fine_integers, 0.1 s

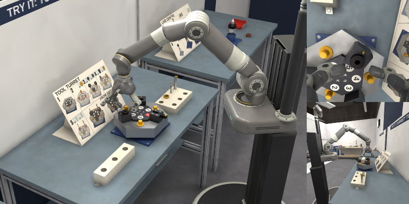R 646 -127 954, -1 -2 -100, 82 -57 0, 43, tips 0 -35 158, 30 117 163, 0 32 160, -30 116 164. Base. Camera 699 1713 2133, -9 -84 -53, -99 10 1
64589,-12678,95356,27774,14462,-305,4296,0,-3457,15812,3034,11742,16331,0,3169,16029,-3034,11619,16375,0,0,0

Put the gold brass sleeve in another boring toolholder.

61868,-15816,96044,27448,15063,-303,4292,0,-3433,15833,3034,12442,15731,0,3254,16018,-3034,12377,15743,31,0,-3
